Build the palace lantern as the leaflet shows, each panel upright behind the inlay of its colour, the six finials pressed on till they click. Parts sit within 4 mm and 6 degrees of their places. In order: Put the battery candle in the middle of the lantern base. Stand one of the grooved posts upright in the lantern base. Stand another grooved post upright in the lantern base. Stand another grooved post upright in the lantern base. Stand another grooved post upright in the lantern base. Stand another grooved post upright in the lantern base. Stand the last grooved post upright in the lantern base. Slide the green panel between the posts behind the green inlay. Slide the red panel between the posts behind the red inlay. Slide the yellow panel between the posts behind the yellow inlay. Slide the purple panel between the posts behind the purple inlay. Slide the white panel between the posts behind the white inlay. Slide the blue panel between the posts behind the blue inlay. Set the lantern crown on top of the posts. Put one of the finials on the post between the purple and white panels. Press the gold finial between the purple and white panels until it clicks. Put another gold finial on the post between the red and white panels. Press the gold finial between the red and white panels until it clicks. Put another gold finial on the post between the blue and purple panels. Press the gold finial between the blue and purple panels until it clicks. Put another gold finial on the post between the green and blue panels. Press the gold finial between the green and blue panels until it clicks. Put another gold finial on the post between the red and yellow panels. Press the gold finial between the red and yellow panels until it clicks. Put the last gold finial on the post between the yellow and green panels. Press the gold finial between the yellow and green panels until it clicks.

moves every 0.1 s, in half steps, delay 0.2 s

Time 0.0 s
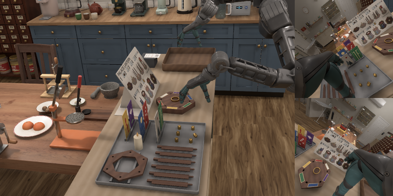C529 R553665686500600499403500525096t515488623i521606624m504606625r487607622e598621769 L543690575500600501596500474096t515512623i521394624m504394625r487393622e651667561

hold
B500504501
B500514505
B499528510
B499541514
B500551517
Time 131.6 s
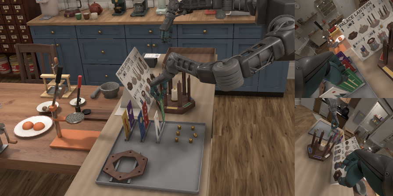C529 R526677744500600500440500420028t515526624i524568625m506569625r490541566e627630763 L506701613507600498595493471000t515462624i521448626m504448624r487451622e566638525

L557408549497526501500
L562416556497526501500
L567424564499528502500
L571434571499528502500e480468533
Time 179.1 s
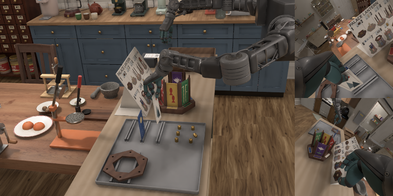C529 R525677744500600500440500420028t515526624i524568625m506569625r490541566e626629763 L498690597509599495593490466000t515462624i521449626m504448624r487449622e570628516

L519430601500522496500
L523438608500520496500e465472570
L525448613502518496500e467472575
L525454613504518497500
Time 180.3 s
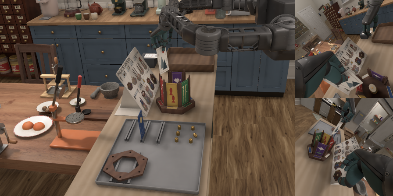C529 R525677744500600500440500420028t515526624i524568625m506569625r490541566e626629763 L514660669510599497568491428000t514463625i520450625m504448625r487449622e554617564

L505520542512512508500
L501518516507506503500
L498512504
Lt502483494m500499500
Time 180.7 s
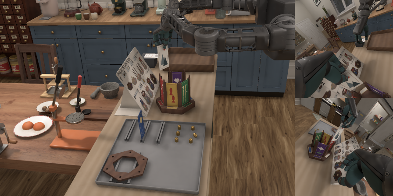C529 R525677744500600500440500420028t515526624i524568625m506569625r490541566e626629763 L516663683506600505560501420000t514463625i520450625m504448625r487449622e555621574

hold
L500500500
Lm500503499r501503499
hold
hold
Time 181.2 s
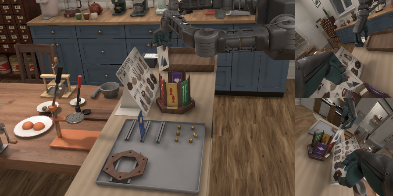C529 R525677744500600500440500420028t515526624i524568625m506569625r490541566e626629763 L516665683506600506559502419000t515463625i520450625m504447624r487449622e555623574

L500510500500488500500
L500520500499478497500
L502526501499482497500
L501528503e500504504
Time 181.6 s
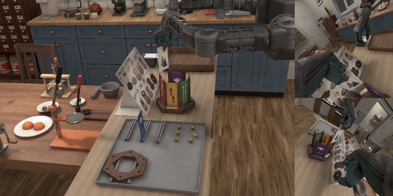C529 R525677744500600500440500420028t515526624i524568625m506569625r490541566e626629763 L516666683505600506564501423000t515463625i520450625m504449624r488449622e555623574

L500524500
L498514499
L498506499
L498504499
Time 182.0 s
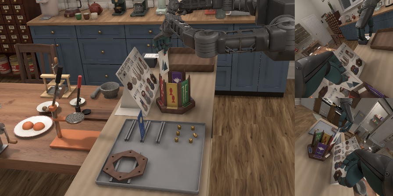C529 R526677744500600500440500420028t515526624i524568625m506569625r490541566e626629763 L516671683506600506568500427000t515463625i520450625m504449624r488449622e555624574

L499504497499500502500
L500504500
L506506505496500505500
L509508509493500506500i500505498r500502499
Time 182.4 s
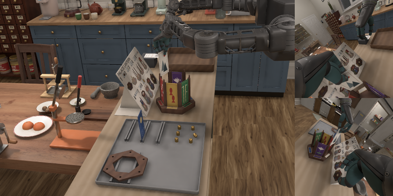C529 R525677744500600500440500420028t515526624i524568625m506569625r490541566e626629763 L515672683506600506568501427000t515463625i520450625m504449624r488449622e555625574

L507504508496500505500
hold
hold
hold
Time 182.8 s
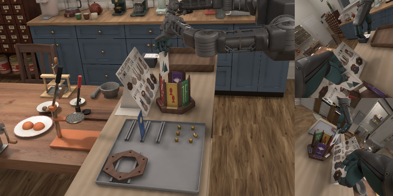C529 R526677744500600500440500420028t515526624i524568625m506569625r490541566e626629763 L517674684502600503568501427000t515463625i521450625m504449624r487449622e555624576

hold
L502532501499500502500
L503564504496500503500
L505584504
L504590502e506536505
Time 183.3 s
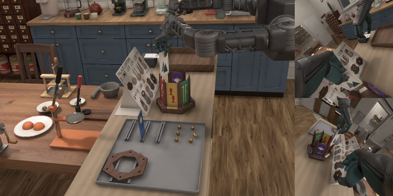C529 R525677744500600500440500420028t515526624i524568625m506569625r490541566e626629763 L517676684501600503568501427000t515463625i521450625m504449624r487449622e555625576

L500594500e508540506
L498592499e510540507
L502580501
L502560501
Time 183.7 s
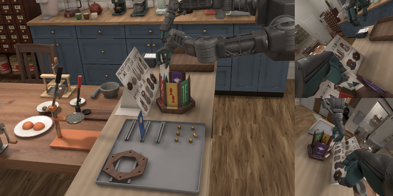C529 R525677744500600500440500420028t515526624i524568625m506569625r490541566e626629763 L517695684501600501568500427000t515463625i521450625m504449624r487449622e557634578

L500536500
L498518499t501487496i500504499
L498508499t500495499i500501500m500501500r500501500
L500502500t500501500i500499500m500499500r500499500
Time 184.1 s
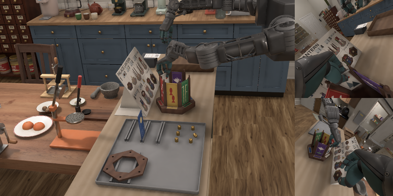C529 R525677744500600500440500420028t515526624i524568625m506569625r490541566e626629763 L518709685501600501568500427000t515463625i521450625m504449624r487449622e558640580

Lt500503500i500497501m500497500r500497500
Lt500505500i500494501m500494500r500495500
Lt500508499i500489499m500491500r500492499
Lt500505500i500488500m500492501r500492500
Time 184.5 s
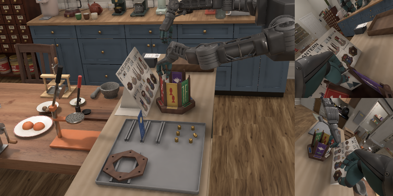C529 R525677744500600500440500420028t515526624i524568625m506569625r490541566e626629763 L517709685501600502568501427002t515465625i521449626m504448624r487448622e559641580

Lt500501500i500489500r500493500
Li500496500
Lr500498500
hold
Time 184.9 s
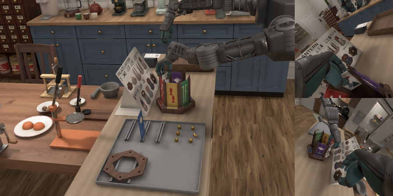C529 R525677744500600500440500420028t515526624i524568625m506569625r490541566e626629763 L517710685501600501568500427018t514471625i521437626m504438625r487439621e559641580

hold
L500458500t500501500i500499500m500498500r500498500
L497420496500496500500
L488416479500488500500e485454475
L482436458499480497500
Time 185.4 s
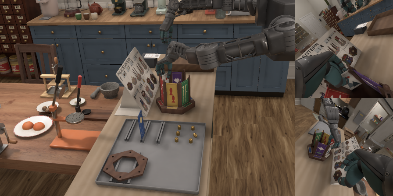C529 R526677744500600500440500420028t515526624i524568625m506569625r490541566e626630763 L518706685501600502568500427018t515470625i521437626m504437625r487437621e558640580

L470458431497476496500
L459478408497474496500
L454494390497476496500e495488421
L452500385497480496500e500490420
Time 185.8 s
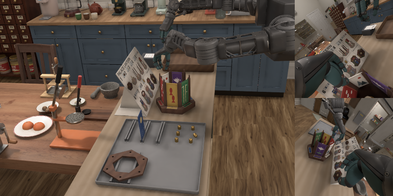C529 R525677744500600500440500420028t515526624i524568625m506569625r490541566e626629763 L513692676502600501577499436020t514471625i521436626m504436625r487435621e555632572

L450504384497482496500e506492417
L450510384499484497500e510500421
L452512385498486499500e513500424
L451514387498486499500e517502431
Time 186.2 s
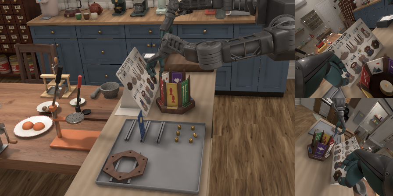C529 R525677744500600500440500420028t515526624i524568625m506569625r490541566e626629763 L503691651504600500586497450020t514471625i521436626m504436625r487435621e555630554

L453518388499486497500e519504436
L453520388499488497500e516500446
L452524389496488498500
L453528392498486499500
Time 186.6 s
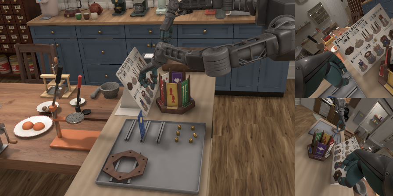C529 R525677744500600500440500420028t515526624i524568625m506569625r490541566e626629763 L492694627505600500591495459020t514471625i521436626m504436625r487435621e559630539

L456536400498484499500
L461540409498484499500
L471534438498488499500e507506490
L484526464498492499500
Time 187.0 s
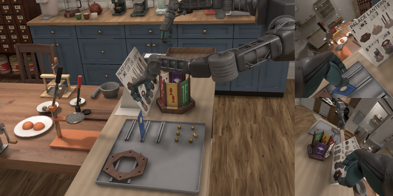C529 R525677744500600500440500420028t515526624i524568625m506569625r490541566e626630763 L482701603506600499595494469020t514471625i521436626m504436625r487435621e562632530

L490514484
hold
hold
L500500500
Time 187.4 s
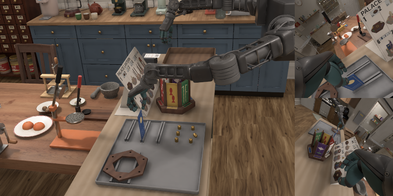C529 R525677744500600500440500420028t515526624i524568625m506569625r490541566e626629763 L478706594507600499597493475020t514471625i521436626m504436625r487435621e563634528

L500500500500498500500
hold
hold
L503518499
L503534499
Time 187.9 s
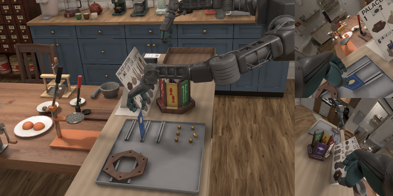C529 R525677744500600500440500420028t515526624i524568625m506569625r490541566e626629763 L478707594507600499597493476020t514471625i521436626m504436625r487435621e563634528

L503542499
L502538501
L503532499
L501520498t501493500i500507500m500505500r500505500
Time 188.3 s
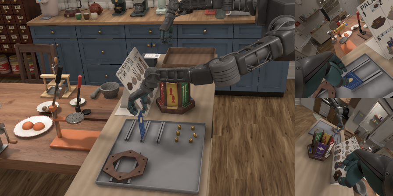C529 R525677744500600500440500420028t515526624i524568625m506569625r490541566e626629763 L478712593507600499597493476020t514471625i521436626m504436625r487435621e563637529

L501510498
Lt500493500i500507500m500505500r500505500
L500500500t500494499i500507499m500505500r500505500
Lt500494499i500507499m500505500r500505500
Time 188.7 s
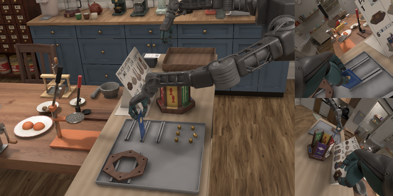C529 R525677744500600500440500420028t515526624i524568625m506569625r490541566e626629763 L478717593507600499597493476011t515466625i521441626m504439625r487439622e564639530

Lt500495500m500505500r500505500
Lt500501500i500501500m500505500r500505500
Lt500496499i500503499m500501500r500507500
Lt501490496i499506497m500501498
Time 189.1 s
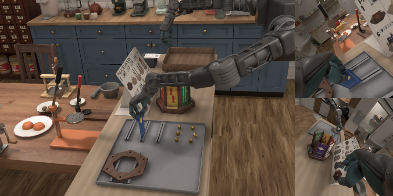C529 R525677744500600500440500420028t515526624i524568625m506569625r490541566e626629763 L478717593507600499597493476001t515462625i521446626m504445625r487444622e564639530

Lt502484494i499508497m501501498r501502499
Lt502483494m501502498r501504498
Li499508497m500503499
Lt501485495r501503498
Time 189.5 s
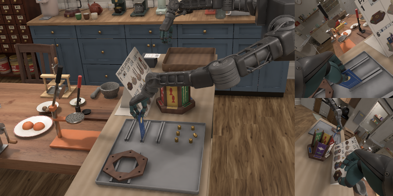C529 R525677744500600500440500420028t515526624i524568625m506569625r490541566e626629763 L478717593507600498597493476000t515461624i521448625m504447624r487448622e564639530

Lr501504498
Li500508497
L500494500t502485494r500503499
L501464503498498499500
L502428505e497464488
L508406517498496499500e497454488
L519402531498492499500e493456497
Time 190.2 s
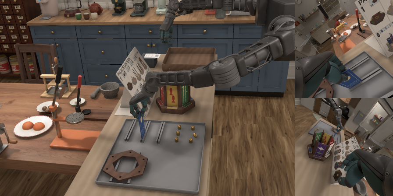C529 R526677744500600500440500420028t515526624i524568625m506569625r490541566e626629763 L479714593507600498597492477000t515461624i521448625m504447625r487448622e564638530

L529402547496490500500e491458505
L536406556496490500500e490462513
L545412565496490498500e488464521
L551418570496490498500e483460532
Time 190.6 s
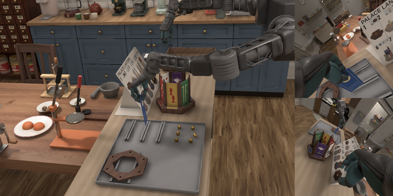C529 R525677744500600500440500420028t515526624i524568625m506569625r490541566e626630763 L481696598507600497598492481000t515461624i521447626m504447624r487449622e562628528

L558428575496490500500
L563438578496490500500
L567444584498492499500
L569452585498492499500
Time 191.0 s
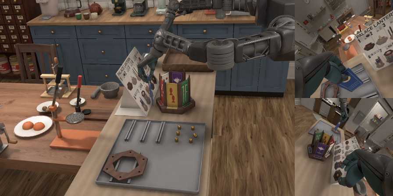C529 R525677744500600500440500420028t515526624i524568625m506569625r490541566e626630763 L491678612507600495599492489000t515461624i521447626m504447624r487449622e559620534

L572458587497492501500e484470568
L574464587497492501500
L577470591497492501500
L580474594497492501500
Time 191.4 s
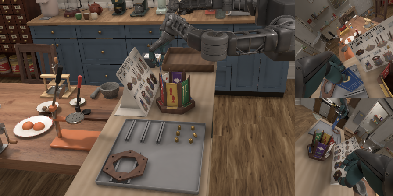C529 R525677744500600500440500420028t515526624i524568625m506569625r490541566e626630763 L508665632507600493600493496000t516461624i521447626m504447624r487449622e556615546

L581480595497494501500
L581486595499494502500e504488597
L580496594500492504500t500486495m501502499e511486600
L576506593500492504500
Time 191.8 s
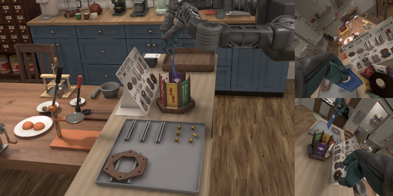C529 R525677744500600500440500420028t515526624i524568625m506569625r490541566e626630763 L523660650506599492600494502000t516461624i521447626m504447624r487449622e554612565

L562520580502492505500
L546530561503494508500
L525530536502496505500
L510522516501498503500
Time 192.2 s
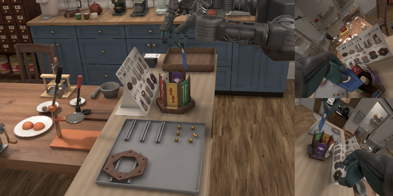C529 R525677744500600500440500420028t515526624i524568625m506569625r490541566e626629763 L540660670504600492600497507000t515461624i521447626m505447625r487449622e557611586

L500512504
L499506502
L500502500
hold
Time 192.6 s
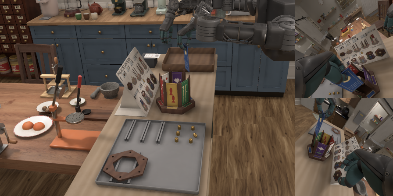C529 R525677744500600500440500420028t515526624i524568625m506569625r490541566e626629763 L545665677500600493599501510000t515461624i521447626m505447625r487449622e559614591

hold
L502510501500496504500
L504518502500494509500
L504526502499496506500
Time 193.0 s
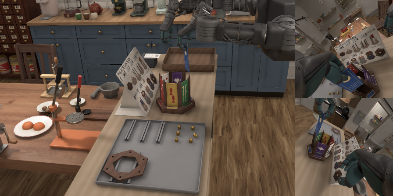C529 R525677744500600500440500420028t515526624i524568625m506569625r490541566e626629763 L545666677500600493599501510000t515461624i521447626m505447625r487449622e559614591

L500528500
L498522499e500504500
L500514500
L501508503
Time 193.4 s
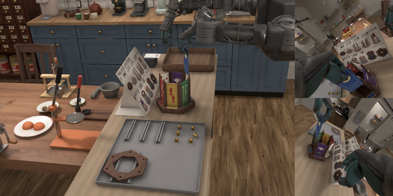C529 R525677744500600500440500420028t515526624i524568625m506569625r490541566e626629763 L545671677496600493599505513000t515461624i521447626m505447625r487449622e560616593

L500504504
L499502502
L499504497502498501500r501503499
L502506490505498503500
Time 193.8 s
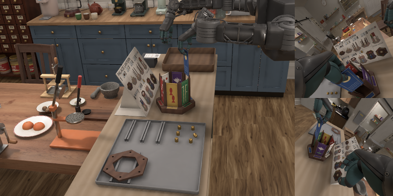C529 R525677744500600500440500420028t515526624i524568625m506569625r490541566e626629763 L545673677496600493599505513000t515461624i521447626m505447624r487449622e560616594

L504506486508500502500
L502504490506500501500
hold
hold
